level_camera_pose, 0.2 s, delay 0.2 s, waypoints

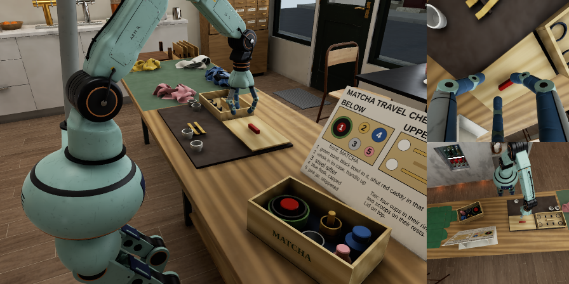R 90 460 1127, -1 100 -2, 73 2 68, 52, tips 0 -34 146, 29 17 147, -30 17 147. Base. Camera 583, -1 47 88, 100 2 0
R523615532499600498573502568052t500500500i500500500m500500500 B500500500

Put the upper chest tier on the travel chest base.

R518616561499600499583501556051
